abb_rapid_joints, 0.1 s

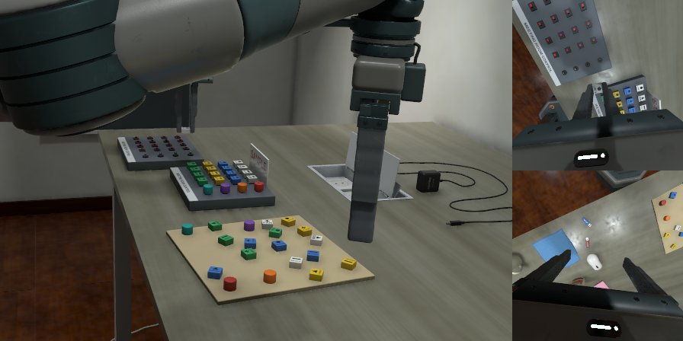R joints 104 44 -87 81 -82 103 -126, 673 -341 283, 0 0 -100, 29 96 0, 128. L joints 118 88 -119 101 91 -88 -75, 453 626 117, 0 -1 -100, 100 6 0, 22. Torso joints 617. Base. Camera 491 -1001 534, 9 95 -31, 100 -7 5
T_ROB_R: MoveAbsJ [103.7,44.3,-87.4,80.6,-82.1,103.1,-126.0], vmax, fine, tool0;
T_ROB_R: g_MoveTo 128.0;
T_ROB_L: MoveAbsJ [117.8,88.4,-119.2,100.7,91.1,-88.1,-74.8], vmax, fine, tool0;
T_ROB_L: g_MoveTo 21.5;
Set_torso [616.6];
Set_base [0.0,0.0,0.0];

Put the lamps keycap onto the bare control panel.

T_ROB_R: MoveAbsJ [103.6,44.3,-87.4,80.6,-82.1,103.1,-126.0], vmax, fine, tool0;
T_ROB_L: MoveAbsJ [116.0,89.9,-117.2,87.9,89.8,-88.7,-85.3], vmax, fine, tool0;
T_ROB_L: g_MoveTo 0.3;
